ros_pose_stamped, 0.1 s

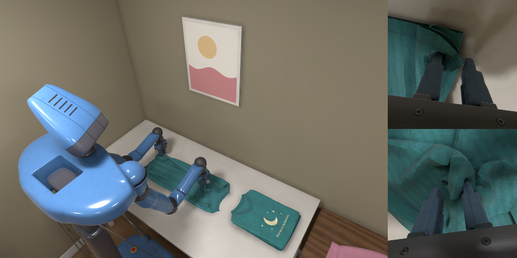R 561 -228 844, 6 0 -100, -95 31 -5, 28. L 636 220 831, 3 0 -100, 100 4 3, 28. Base. Camera -323 -958 2286, 58 50 -64, 60 -79 -8
right_pose: {position: {x: 0.5606, y: -0.2282, z: 0.8443}, orientation: {x: -0.586, y: 0.810, z: -0.017, w: 0.023}}
right_gripper: {position: 0.0285}
left_pose: {position: {x: 0.6356, y: 0.2201, z: 0.8312}, orientation: {x: 0.694, y: 0.720, z: 0.011, w: 0.010}}
left_gripper: {position: 0.0279}
base: {forward: 0.0000, left: 0.0000, turn_left: 0.000}

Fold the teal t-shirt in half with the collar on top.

right_pose: {position: {x: 0.5594, y: -0.2274, z: 0.8446}, orientation: {x: -0.587, y: 0.809, z: -0.017, w: 0.023}}
left_pose: {position: {x: 0.6344, y: 0.2200, z: 0.8317}, orientation: {x: 0.695, y: 0.719, z: 0.011, w: 0.010}}
